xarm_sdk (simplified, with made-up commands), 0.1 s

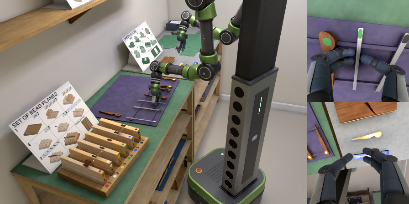R 552 -54 173, 11 5 -99, 41 -91 0, 24, tips 0 -21 145, 12 20 146, -12 20 146. L 313 361 8, 2 -2 -100, -57 82 -3, 12, tips 0 14 128, 12 -15 131, -12 -14 131. Base. Camera -856 1172 972, 69 -46 -55, -60 -80 -8
right.set_servo_cartesian([552.4, -54.0, 172.9, -179.9, -7.0, 23.9])
right.set_gripper_position(161)
right.move_thumb(0.0, -21.1, 145.2)
right.move_index(11.5, 19.9, 146.4)
right.move_middle(-11.5, 19.8, 146.5)
left.set_servo_cartesian([313.2, 360.6, 8.0, -178.3, 0.2, -145.2])
left.set_gripper_position(80)
left.move_thumb(0.0, 14.5, 127.5)
left.move_index(11.5, -14.6, 130.5)
left.move_middle(-11.5, -14.4, 130.7)
base.move(0.0, 0.0, 0.0)

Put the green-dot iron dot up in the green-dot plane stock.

right.set_servo_cartesian([553.3, -53.8, 172.8, -180.0, -7.0, 23.9])
right.set_gripper_position(162)
right.move_thumb(0.0, -20.7, 145.1)
right.move_index(11.5, 19.7, 146.3)
right.move_middle(-11.5, 19.7, 146.4)
left.set_servo_cartesian([313.2, 359.3, 3.7, -178.0, 0.0, -145.3])
left.set_gripper_position(91)
left.move_thumb(0.0, 16.5, 131.5)
left.move_index(11.5, -14.5, 130.6)
left.move_middle(-11.5, -14.4, 130.9)
base.move(0.2, -0.2, 0.0)
